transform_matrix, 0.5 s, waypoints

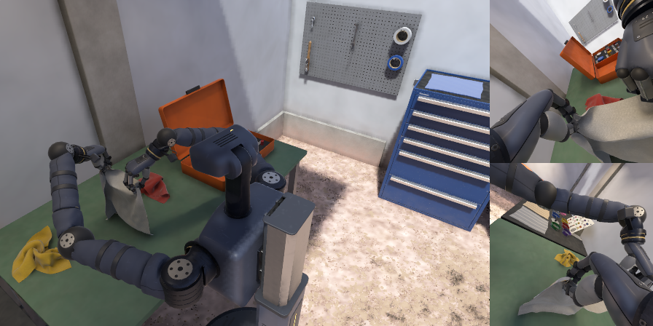R 495 13 1030, 10 22 -97, 37 90 24, 0, tips 16 41 122, 23 55 124, 6 54 124, -10 43 56, -22 42 51. L 661 14 1062, 8 -25 -97, -32 91 -26, 2, tips 15 -39 124, 23 -56 125, 6 -55 125, -11 -43 56, -22 -42 51. Base. Camera -342 559 1803, 45 -68 -58, -83 -55 1
right matrix: -0.923 0.373 0.095 0.495 0.385 0.896 0.221 0.013 -0.003 0.240 -0.971 1.030; gripper: 0.000; thumb: 0.016 0.041 0.122; index: 0.023 0.055 0.124; middle: 0.006 0.054 0.124; ring: -0.010 0.043 0.056; little: -0.022 0.042 0.051
left matrix: -0.945 -0.319 0.076 0.661 -0.328 0.912 -0.248 0.014 0.010 -0.259 -0.966 1.062; gripper: 0.002; thumb: 0.015 -0.039 0.124; index: 0.023 -0.056 0.125; middle: 0.006 -0.055 0.125; ring: -0.011 -0.043 0.056; little: -0.022 -0.042 0.051
base: 0.000 0.000 0.000

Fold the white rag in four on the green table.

right matrix: -0.923 0.374 0.085 0.495 0.384 0.901 0.203 0.060 0.000 0.220 -0.976 0.997; thumb: 0.016 0.043 0.121; index: 0.023 0.054 0.124; middle: 0.006 0.052 0.123; ring: -0.011 0.043 0.056; little: -0.021 0.041 0.051
left matrix: -0.953 -0.294 0.073 0.662 -0.303 0.921 -0.246 0.060 0.005 -0.257 -0.966 1.029; gripper: 0.000; thumb: 0.016 -0.048 0.121; index: 0.022 -0.051 0.124; middle: 0.006 -0.051 0.123; ring: -0.010 -0.043 0.056; little: -0.021 -0.041 0.052
